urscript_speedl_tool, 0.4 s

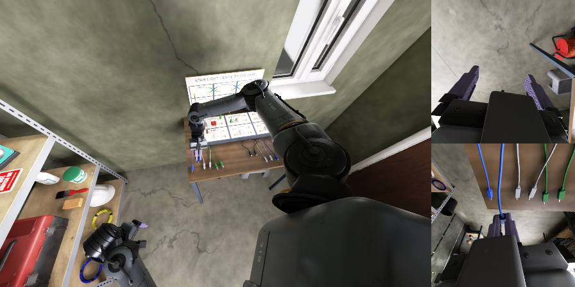R -103 757 390, -6 90 -43, 95 19 26, 12. L -332 718 -8, 0 100 0, 36 0 93, 94. Base. Head -69 57. Camera 1669, 0 84 54, 100 0 0

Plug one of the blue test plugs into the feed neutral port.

speedl(in_tool([-0.043, 0.005, -0.168, 0.16, 0.75, -0.89]), a=5) # right
rq_move(255) # right
speedl(in_tool([0.000, 0.000, 0.000, 0.00, 0.00, 0.00]), a=5) # left
rq_move(0) # left
set_base([0.000, 0.000, 0.000])
set_head([0.00, 0.00])
